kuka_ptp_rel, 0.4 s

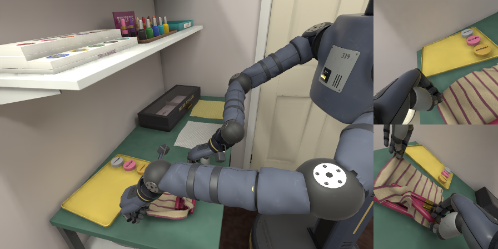R joints 62 0 -92 78 23 -88 99, 544 78 496, 5 -1 -100, 96 -26 5, 9, tips 16 34 124, 21 59 126, 4 56 126, -12 53 122, -28 53 109. L joints 62 32 -70 55 70 -46 18, 707 235 507, -9 -20 -98, -99 9 7, 0, tips 17 -40 125, 17 -51 125, 4 -48 126, -13 -47 122, -28 -49 109. Torso joints 729. Base. Camera 524 623 1021, 8 -86 -50, -100 -6 -6

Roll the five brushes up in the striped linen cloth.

R: GRIP(0.0)
